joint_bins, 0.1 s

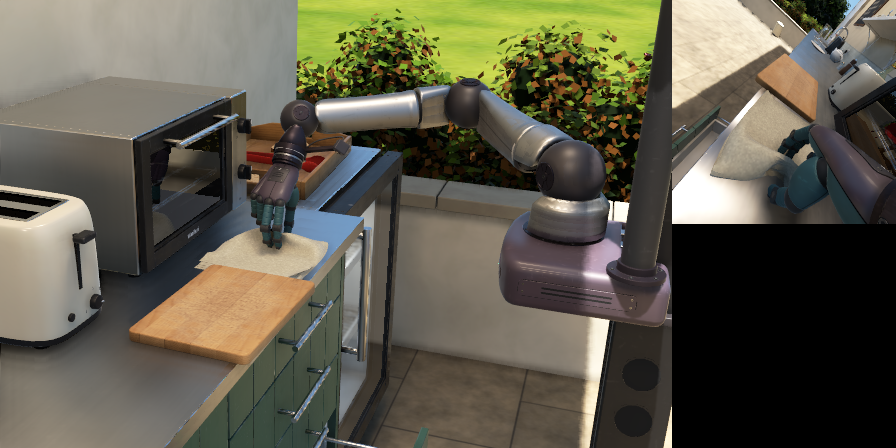R joints 50 82 84 79 -47 67 -66, 584 21 930, 0 2 -100, 6 100 2, 44, tips 15 17 124, 24 76 125, 7 76 126, -10 41 66, -22 39 60. Torso joints 701. Camera 30 1467 1535, 27 -90 -35, -95 -30 3

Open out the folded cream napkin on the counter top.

129 128 128 128 128 128 128 118 128 128 128 128 128 128 128 128 128 128 128 128 128 128 128 128
